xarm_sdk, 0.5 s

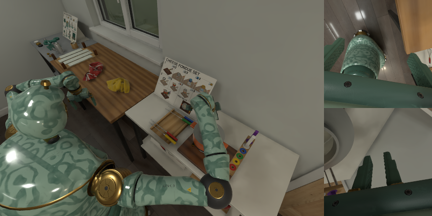R 597 -467 249, 61 -26 -75, 75 50 44, 21. L 417 297 138, -1 -1 -100, 65 -76 0, 110. Base. Camera 59 -458 824, 59 31 -75, 43 -90 -4
right.set_servo_cartesian([597.0, -467.3, 249.4, 149.7, 30.0, 107.4])
right.set_gripper_position(162)
left.set_servo_cartesian([417.2, 297.2, 138.2, -179.9, 0.6, 40.5])
left.set_gripper_position(850)
base.move(0.0, 0.0, 0.0)

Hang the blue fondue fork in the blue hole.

right.set_servo_cartesian([644.1, -395.8, 168.2, 172.3, 6.8, 85.3])
left.set_servo_cartesian([417.2, 297.5, 138.1, -180.0, 0.7, 40.5])
base.move(0.2, 0.0, 0.0)
